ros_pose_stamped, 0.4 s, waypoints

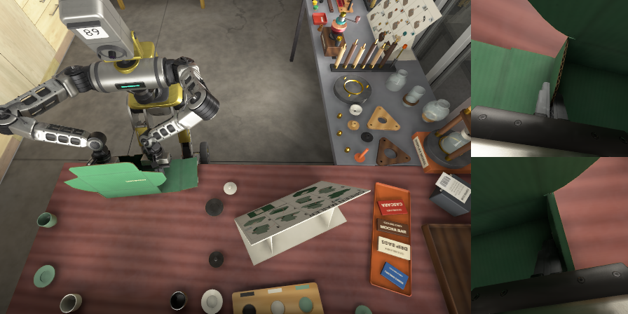R 423 -152 30, 47 -10 -88, -4 -100 9, 0. L 422 72 21, 46 0 -89, 0 -100 0, 2. Base. Camera 866 389 1014, -46 2 -89, 8 100 -3
right_pose: {position: {x: 0.4235, y: -0.1524, z: 0.0303}, orientation: {x: 0.968, y: -0.011, z: 0.245, w: 0.048}}
right_gripper: {position: 0.0000}
left_pose: {position: {x: 0.4218, y: 0.0719, z: 0.0209}, orientation: {x: 0.972, y: 0.001, z: 0.236, w: 0.001}}
left_gripper: {position: 0.0023}
base: {forward: 0.0000, left: 0.0000, turn_left: 0.000}

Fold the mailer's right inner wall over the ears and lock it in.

right_pose: {position: {x: 0.4234, y: -0.1571, z: 0.0029}, orientation: {x: 0.969, y: -0.014, z: 0.242, w: 0.048}}
left_pose: {position: {x: 0.4216, y: 0.0755, z: 0.0150}, orientation: {x: 0.972, y: 0.003, z: 0.235, w: -0.001}}
left_gripper: {position: 0.0000}
base: {forward: 0.0000, left: -0.0001, turn_left: 0.000}
